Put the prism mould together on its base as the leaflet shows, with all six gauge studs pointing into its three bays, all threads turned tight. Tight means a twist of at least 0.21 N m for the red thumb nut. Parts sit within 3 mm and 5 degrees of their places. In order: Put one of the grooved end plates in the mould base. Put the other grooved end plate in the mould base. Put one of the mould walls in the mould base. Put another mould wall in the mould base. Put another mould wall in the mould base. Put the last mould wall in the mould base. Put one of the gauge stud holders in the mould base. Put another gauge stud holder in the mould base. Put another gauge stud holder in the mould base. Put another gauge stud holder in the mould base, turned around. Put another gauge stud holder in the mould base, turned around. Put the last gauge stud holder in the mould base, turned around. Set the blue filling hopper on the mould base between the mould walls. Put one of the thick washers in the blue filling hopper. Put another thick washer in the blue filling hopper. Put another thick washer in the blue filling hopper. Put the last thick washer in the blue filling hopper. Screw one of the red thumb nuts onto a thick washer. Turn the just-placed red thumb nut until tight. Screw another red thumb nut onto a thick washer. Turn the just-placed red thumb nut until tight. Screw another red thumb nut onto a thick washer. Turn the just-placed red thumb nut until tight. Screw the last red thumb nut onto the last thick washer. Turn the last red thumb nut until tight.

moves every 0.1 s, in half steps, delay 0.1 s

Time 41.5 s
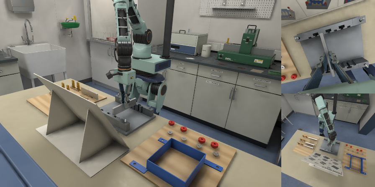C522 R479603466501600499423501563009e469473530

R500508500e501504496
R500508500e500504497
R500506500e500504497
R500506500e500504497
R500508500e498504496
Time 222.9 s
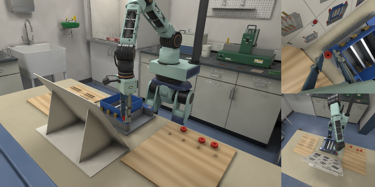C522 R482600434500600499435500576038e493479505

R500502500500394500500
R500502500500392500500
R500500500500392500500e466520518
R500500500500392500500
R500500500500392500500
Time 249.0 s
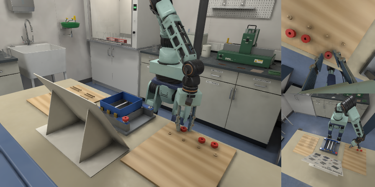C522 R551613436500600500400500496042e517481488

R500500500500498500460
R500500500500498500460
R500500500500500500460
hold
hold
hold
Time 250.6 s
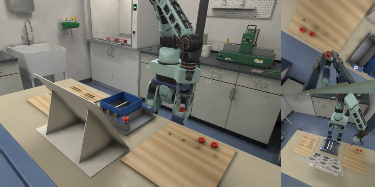C522 R543586444500600498403499477028e509463510

R401496584503436500500
R396502587503434500500e442486590
R399502587503434500500e444492589
R399500587502434501500e450494595
R399500587502434501500e455500598
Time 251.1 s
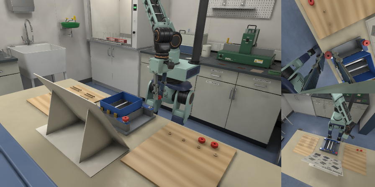C522 R513585469500600499438499422028e495459535

R398500589502434501500e457508603
R399500587502434501500
R399502587502434501500
R400502586502436501500
R400500586502434501500
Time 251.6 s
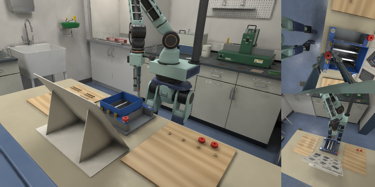C522 R487585491500600499490499401028e484463565

R413510573500444500500e474540588
R437530554502460501500e470542556
R460542531502474501500e475532523
R484540513502488501500e481520497
R496530502e487512491
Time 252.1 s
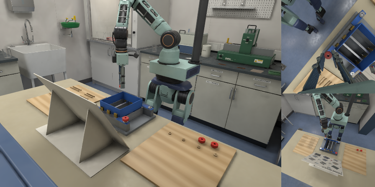C522 R470592507501600500529499404028e477473579

R501520498
R500510500
hold
R500500500
hold
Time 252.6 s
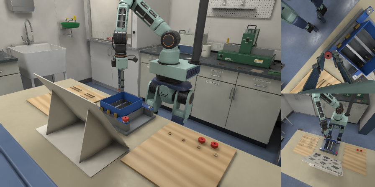C522 R469596507500600500530500404028e476474577

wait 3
R494502500
R492504501
R490504499
R490504499499500502500
R490504499
R492506501
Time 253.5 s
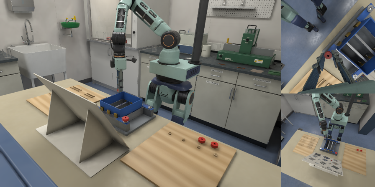C522 R467597507500600500529500404028e475475578

R493508499
R496510499502500501500
R498510499
R500510500
R500508500
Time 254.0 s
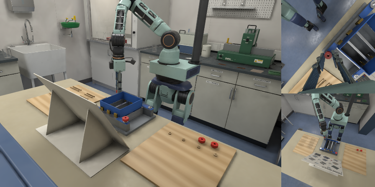C522 R466599507499600500529500404029e474476576

R500506500
R500500500
hold
hold
hold
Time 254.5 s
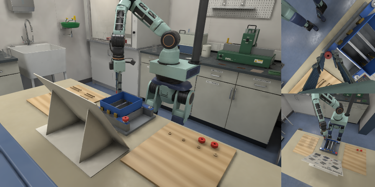C522 R466599507499600500529500404028e474476576

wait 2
R500500500500514500500
R500500500500534500500
R500500500500562500500
R500500500500588500500
R500500500500600500500e518474473
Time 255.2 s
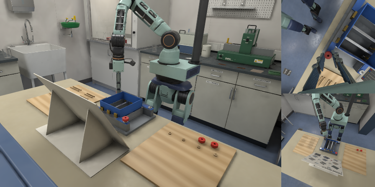C522 R466599507499600500494500400028e477472572

R500500500500602500500
R502500501500606500500
R502500501500606500500
R502500501500606500500e522476469
R502500501500608500500
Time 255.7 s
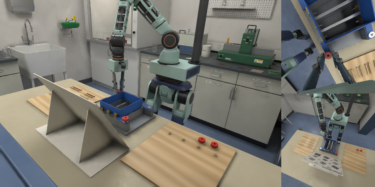C522 R466599506500600500413500451028e483465563

R503500503500608500500
R503500503500606500500
R503500503501606498500e522484469
R503500503501606498500
R505500504501608498500
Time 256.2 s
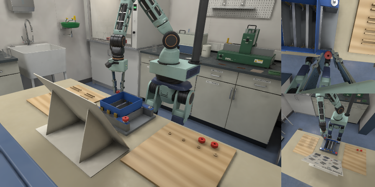C522 R465599506499600499413500549028e489459554

R505500504501608498500
R506500502501608498500e518490473
R506500502501604498500
R506500502500606497500
R506500502498606499500
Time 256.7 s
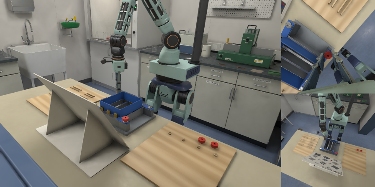C522 R465600507499600500497500600028e495456545

R504500501500606500500
R504500501500606500500
R506498500500608500500e518494479
R506498500500608500500
R506496500500604500500
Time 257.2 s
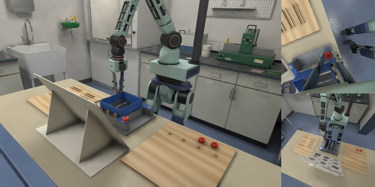C522 R465600507499600500584501555028e500455538

R503496500500606500500
R503494500500596500500
R503494500500580500500
R503494500500548500500
R501494498500516500500
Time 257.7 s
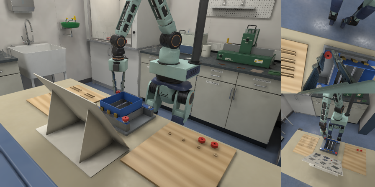C522 R466600507499600500596500472028e504455532

hold
hold
R500500500500500500500
hold
hold
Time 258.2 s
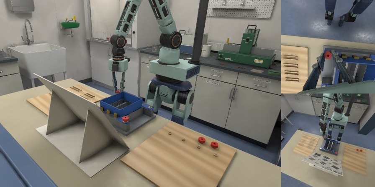C522 R466600507500600500595500469028e504455532

hold
R501496498500484500510
R501494498500464500500
R501494498500436500500
R502500501500412500500
R500502500500400500500
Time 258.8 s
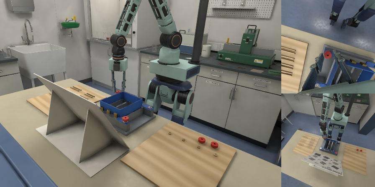C522 R466599507499600500600501505039e503454535

R500500500500396500500
R500500500500392500500e477504533
R502502501500392500500
R500502500500394497500
R501500498500396497500
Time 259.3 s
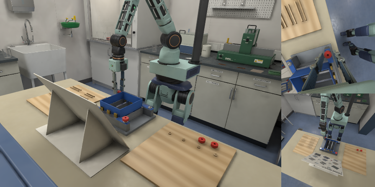C522 R466599507499600500548501588039e497455542

R500500500500396500500
R502500501500394500500
R500500500500394500500e477510533
R497500500500392500500
R500502500500394500500
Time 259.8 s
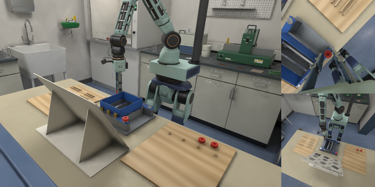C522 R466599507500600500451500587039e492458550

R501502498500396500500
R500500500500394500500e476516537
R499500502500392500500
R500500500500394500500
R501502498500396500500
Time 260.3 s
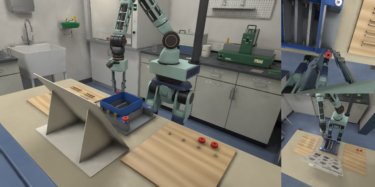C522 R466599507499600500400499504039e486462559

R500502500500394500500e473526538
R500500500500392500500
R500500500500394500500
R500502500500394500500
R500502500500394500500e474534536
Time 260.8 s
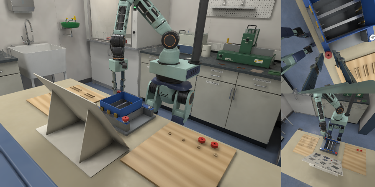C522 R466599507499600500445500416039e479469569

R500500500500398500500
R500500500500406500500
R500500500500420500500
R498500499500454500500
R500500500500484500500
